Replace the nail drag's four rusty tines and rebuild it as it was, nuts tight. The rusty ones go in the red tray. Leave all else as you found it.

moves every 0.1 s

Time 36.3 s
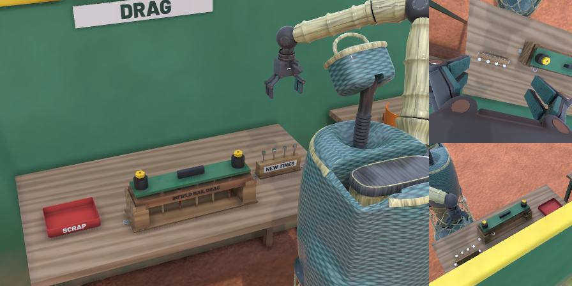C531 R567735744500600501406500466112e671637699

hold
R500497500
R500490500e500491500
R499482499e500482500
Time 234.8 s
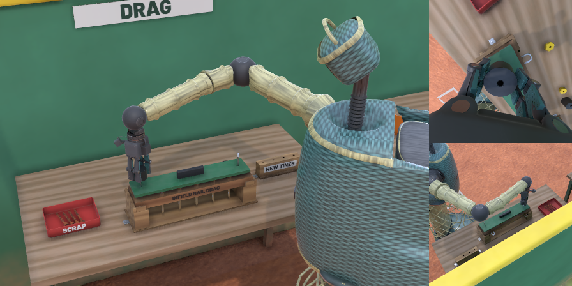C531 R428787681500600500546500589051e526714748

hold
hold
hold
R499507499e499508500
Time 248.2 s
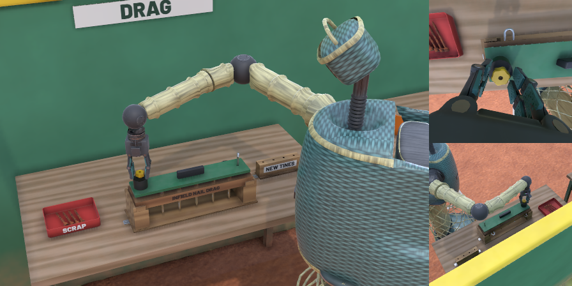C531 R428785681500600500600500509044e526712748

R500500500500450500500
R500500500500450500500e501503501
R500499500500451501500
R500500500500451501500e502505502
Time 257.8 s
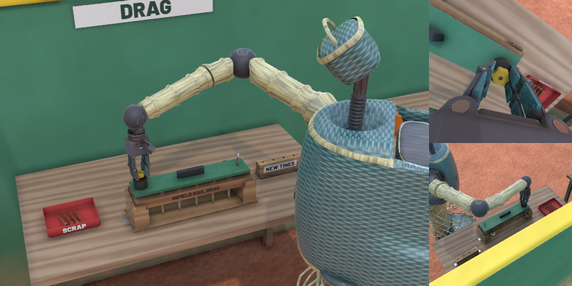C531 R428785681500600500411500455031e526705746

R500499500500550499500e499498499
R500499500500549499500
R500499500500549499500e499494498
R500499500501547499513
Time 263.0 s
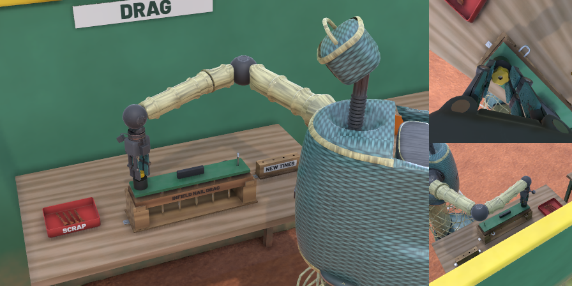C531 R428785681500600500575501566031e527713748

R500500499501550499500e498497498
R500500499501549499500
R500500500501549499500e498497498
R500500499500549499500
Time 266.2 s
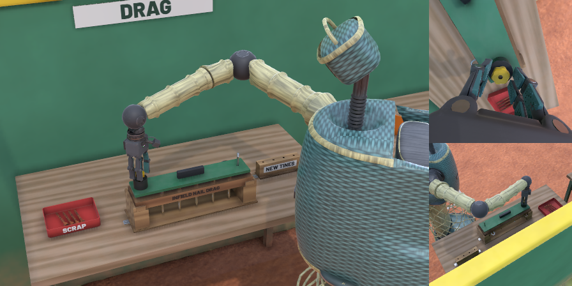C531 R428785681500600500473500404044e526708747

R500500500499449500500e500506501
R500499500500449501500
R500500499500450501500e500506501
R500499499500450500500
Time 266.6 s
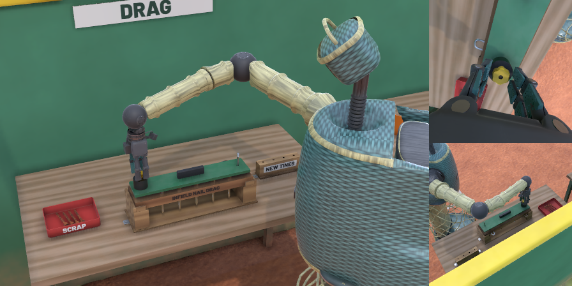C531 R428785681500600500548500412044e526710747

R501501500500449500500e499505500
R500500500500449500500
R500500499500450500500e499505500
R500499499499449501500
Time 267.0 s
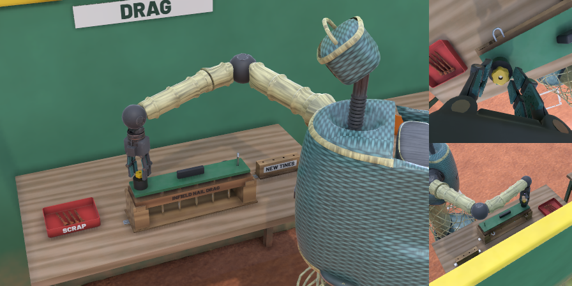C531 R428785681500600500596500472044e526711747

R500500500499449500500e502504502
R500499500500449500500e501504501
R500500500500449501500e499505500
R500500500500469501460
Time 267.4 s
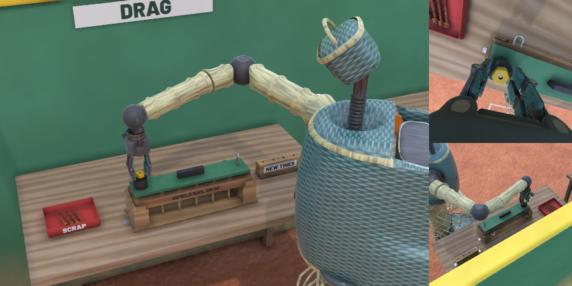C531 R428785681500600500588500548044e526713748

R501500499500510500460
R501500499500540499460e499499499
R500499499500550500467
R500499500500551500500e499498499
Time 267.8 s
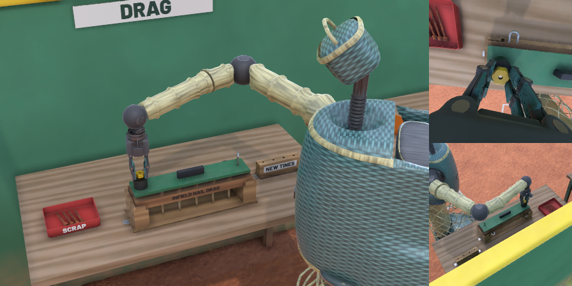C531 R428785681500600500600501508031e527712748

R500499500501551499500
R500499500501551499500e498496498
R500499499500551499500
R500499500500551499500e498497498
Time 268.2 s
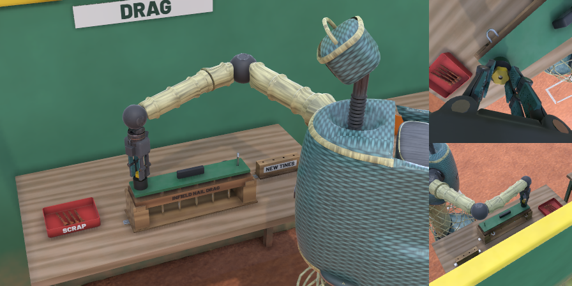C531 R428785681500600500576500435031e526710747

R500499500500550499500
R500499500500550499500e501497500
R500499499500551499500e498498498
R500499499500551499500e500495499
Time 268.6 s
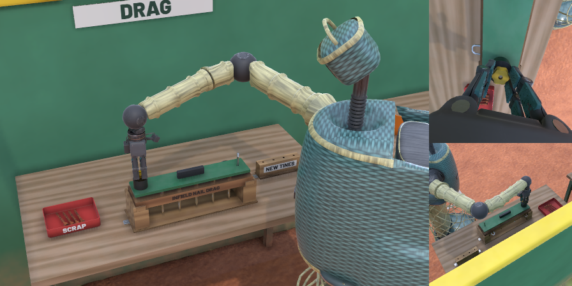C531 R428785681500600500509500400031e526709747

R500499499500551499500e500494499
R500499499500551499500e500495499
R500499499500551499500e500496499
R500499499500551499500e500496499
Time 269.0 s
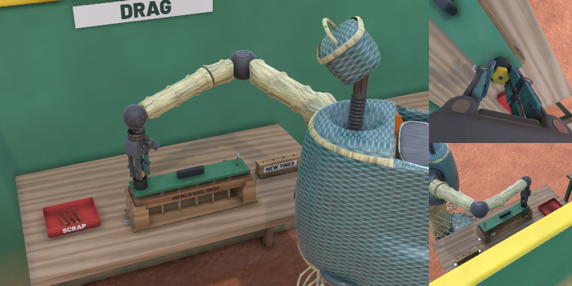C531 R428785681499600500436499423031e526707747

R500499499500551499500e499494498
R500499499500551499500e499494498
R500499499500550499500e499495498
R500499499500551499500e499495498
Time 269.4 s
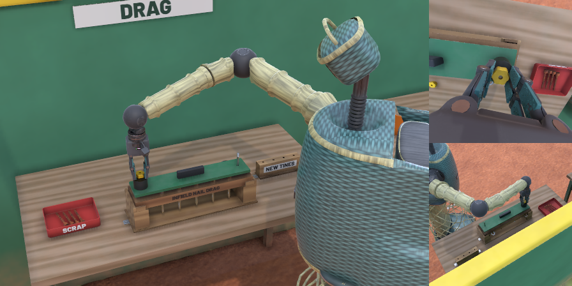C531 R428785681499600500401499490031e526704746

R500499499500551499500
R500499499500541499500e498494497
R500499499500521499500
hold
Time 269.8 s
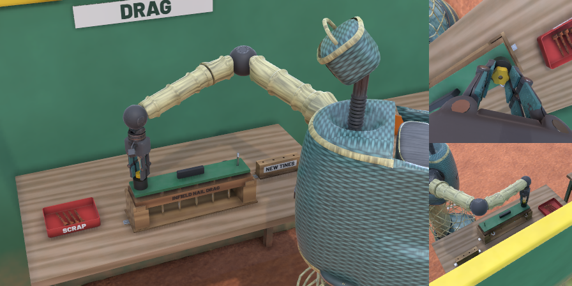C531 R428785681499600500411499545031e526702746

hold
R500499499499500499517
hold
R500499500
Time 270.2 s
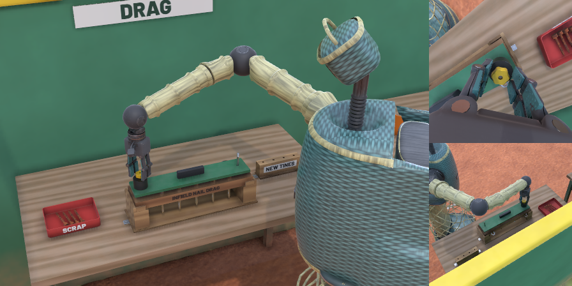C531 R428785681499600500411499546048e526702746

hold
hold
hold
R500490499501493500500
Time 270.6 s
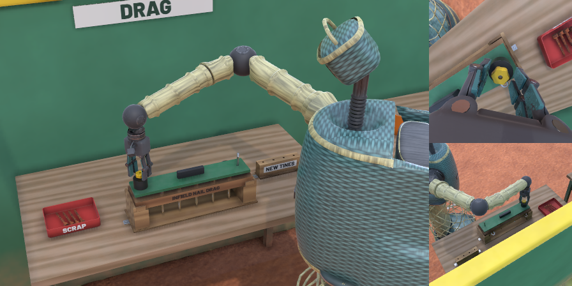C531 R428785681500600500411500546048e526702746

R502481502500484500500e503496502
R513477512500473500500e517495513
R526480525500463500531e529496522
R536486537500458500500e542501531
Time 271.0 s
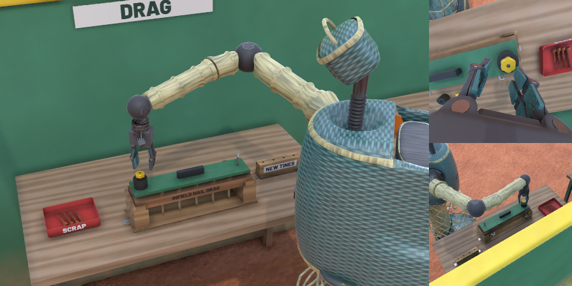C531 R434776687500600500400500508050e533700751

R543495544500457500500e550507535
R546500547500457500500e554510534
R547500547500456499500e556510531
R547500547500456499500e559508528
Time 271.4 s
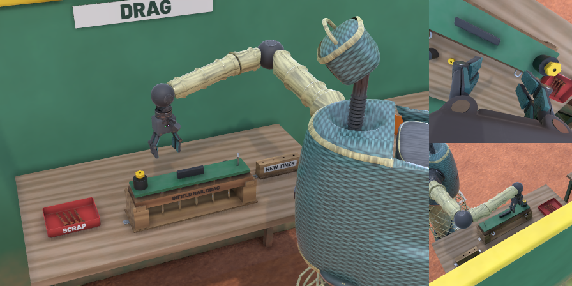C531 R453775707499600500417500444079e557704766

R546500547500457499500e558510524
R546500546500457499500e559513521
R545500545500458499500e558512517
R544500544500460500500e557512513
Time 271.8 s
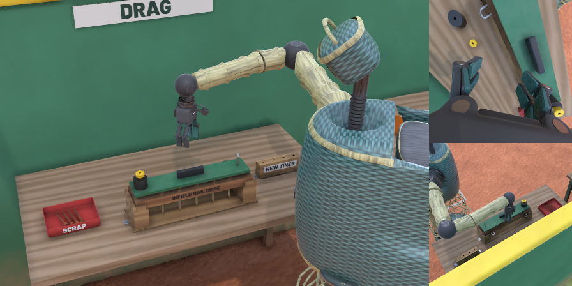C531 R474775727500600500469500405079e584709775

R543499543500460500500e556513510
R542500542501460499500e553514507
R542501542501460499500
R540505540500460499500
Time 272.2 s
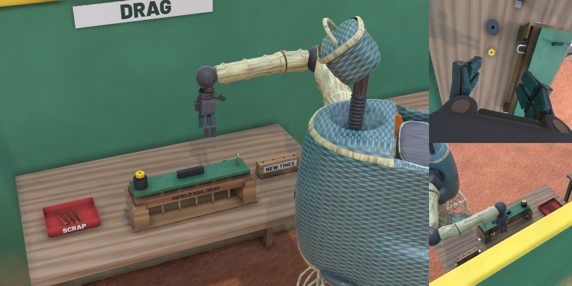C531 R493775746500600500529500404079e609715778

R536511536500459500500
R531518531500458500500
R525528525500457500500
R519538520501456500500
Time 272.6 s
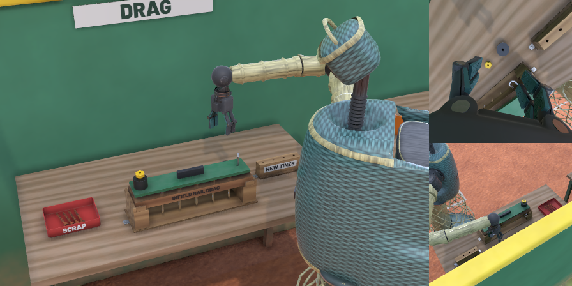C531 R507784760500600499581500441079e626721777

R512549513501455500500
R507558506500455500500
R503559501500458500500
R500553499501464501500
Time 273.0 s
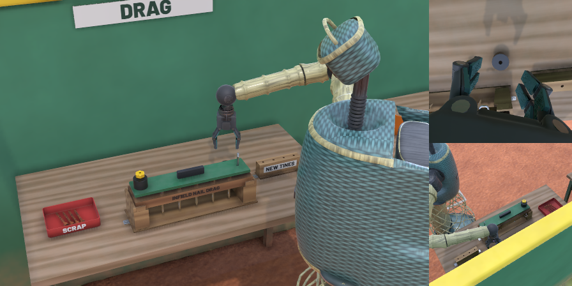C531 R511808764500600499600500505079e627724777

R500536499501475501500
R500520499500486500500
R499509499500493500500
R500504499
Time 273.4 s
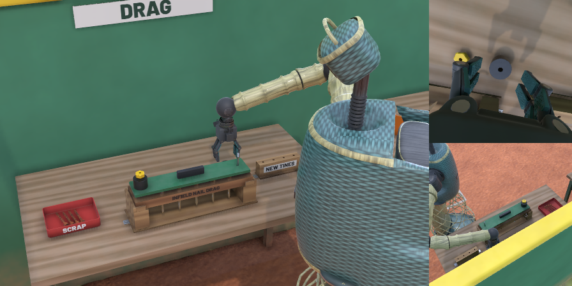C531 R511819764501600500595500531079e624724778

R500501499500499501500e502504500
R500500499
hold
hold
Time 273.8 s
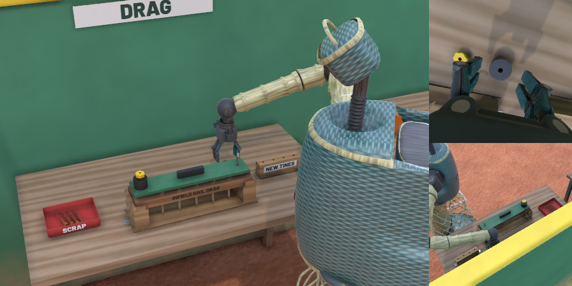C531 R511820764500600500595500532079e625726778

hold
hold
R500508499
R500517499
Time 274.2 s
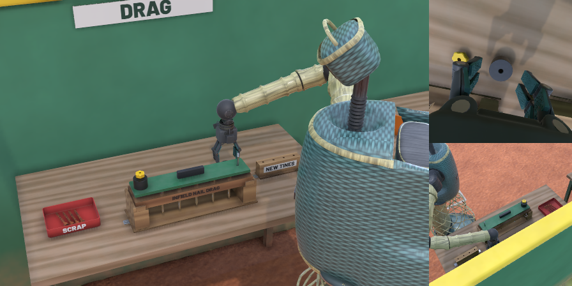C531 R511822764500600500595500532079e624726778

R500524500
R500526500
R500522500
R500514499
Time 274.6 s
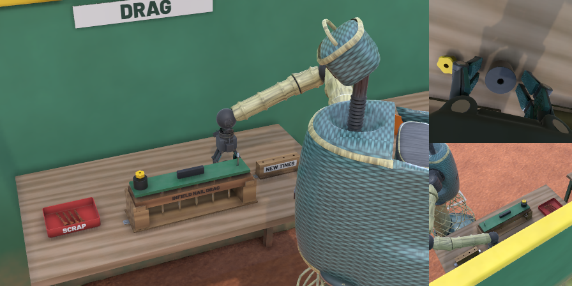C531 R511833764500600500595500532079e620726778

R500507499
R500504499
hold
hold
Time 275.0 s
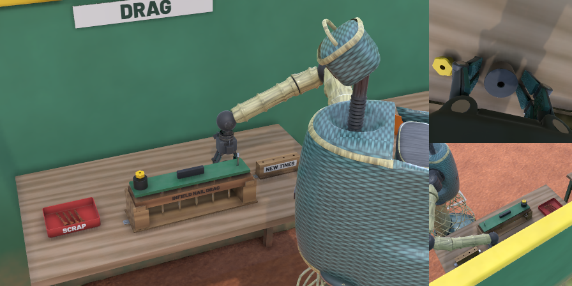C531 R511834764500600500595500532079e619727778

R500499500500500500460
R500499500500500500460
R500499499500500500460
R500499499500500500460
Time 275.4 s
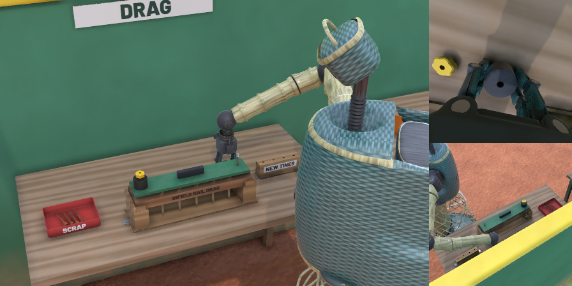C531 R511834764500600500595500532051e619726778

R500499499500500500490
R500499499500500500490
R500499499500500500490
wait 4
R500492499
R500485499
R500480499
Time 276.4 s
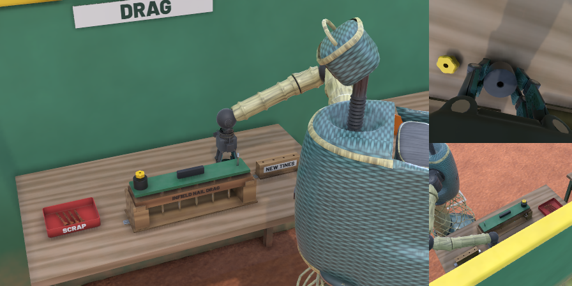C531 R511831764500600500595500532051e620726778

R499478499
R499485499
hold
hold
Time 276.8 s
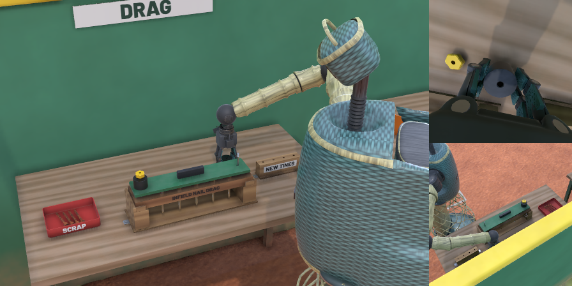C531 R511827764500600500595500532051e622726778

hold
R501489499
R500478499
R500462499
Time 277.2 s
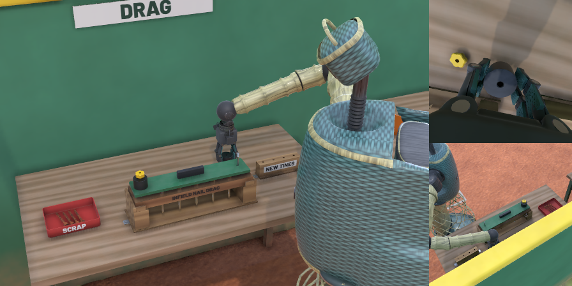C531 R511821764500600500595500532051e624725778

R500448499
R499439498
R499435497
R500435493
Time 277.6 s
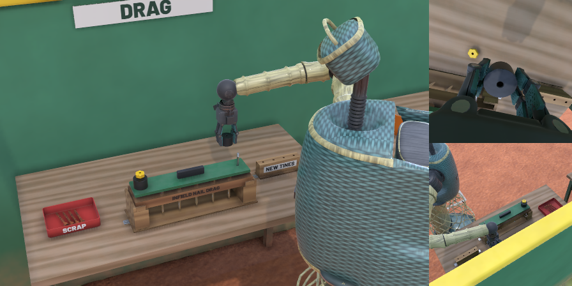C531 R511795764499600500595501532051e629723777

R502437486
R505445472
R508455457
R511471446
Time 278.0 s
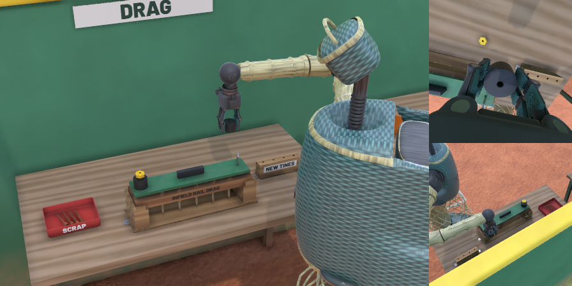C531 R514774751499600500595501532051e631721777

R512485439
R513494436500499499500e491498502
R513499439e489499502
R512507450
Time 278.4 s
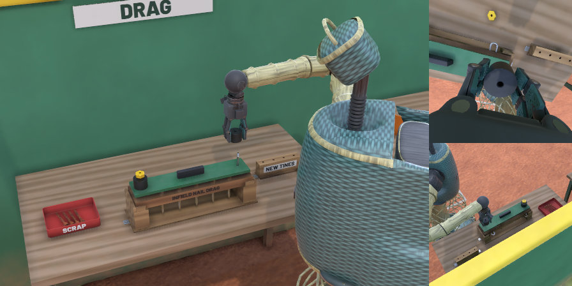C531 R519773724500600501594500533051e627719777

R509513466
R505518483
R501520494
R500516497
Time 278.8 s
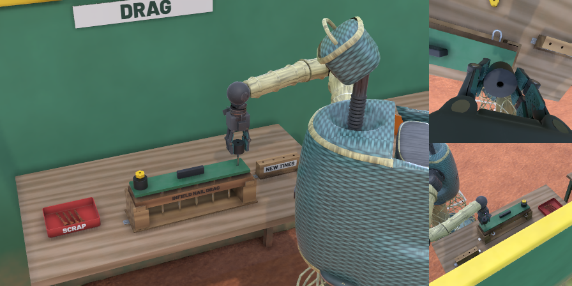C531 R521781718500600500595500533051e624720778

R500510498
R501504499
hold
hold
R501502500
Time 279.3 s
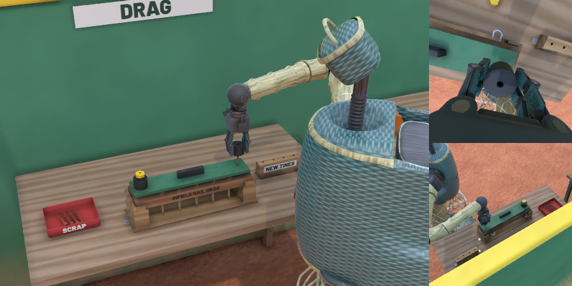C531 R521782718500600500595500533051e624720778

R501500500
R502499499
R502499498
R500499497
R497497497
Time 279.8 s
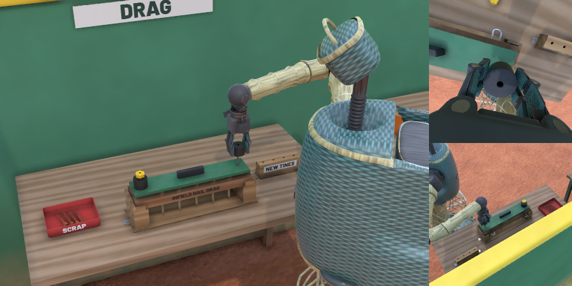C531 R521783717500600500595500533051e624720778

R497497499
R498497501
R499497502
R500497501
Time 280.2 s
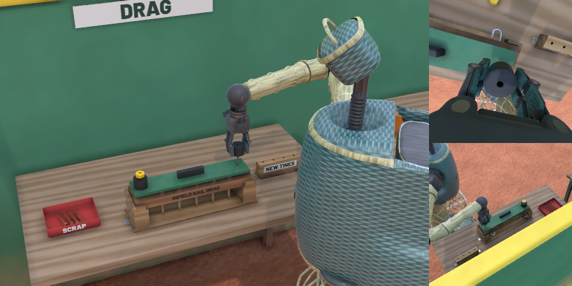C531 R521782718500600500595500533051e624720778

R500500500
R500502499
hold
R499498499
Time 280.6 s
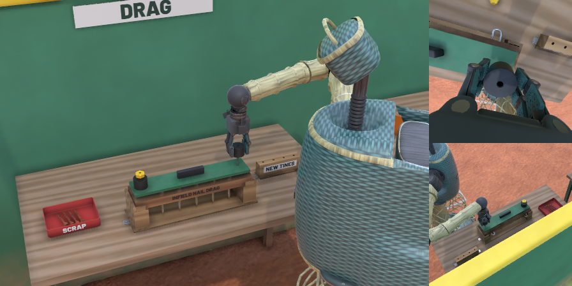C531 R521784718500600500595500533051e624720778

hold
hold
R500501499
R500506499
R500508499
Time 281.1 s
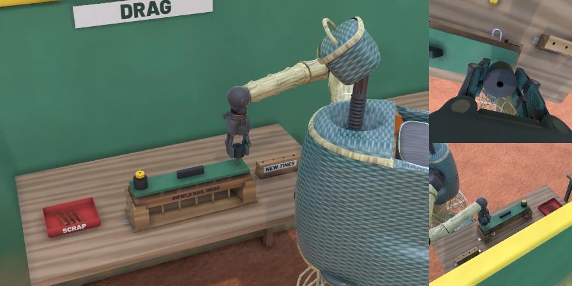C531 R521785718500600500595500533051e624720778

R500506500
R500502500
hold
R499498499
hold
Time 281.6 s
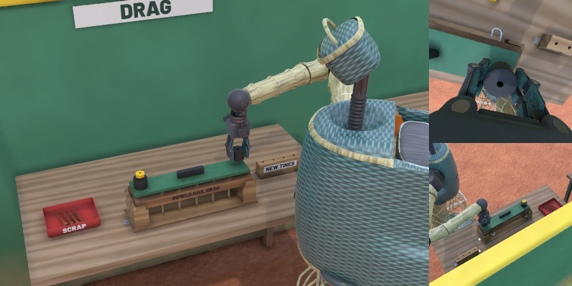C531 R521788718500600500595500533051e624721778

R500500499
R500508500
R500516500
R499517499
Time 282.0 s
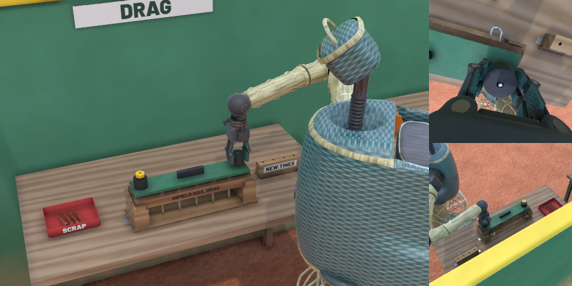C531 R521793718500600500595500533051e624721778

R499516499500501500524
R500508499
hold
hold
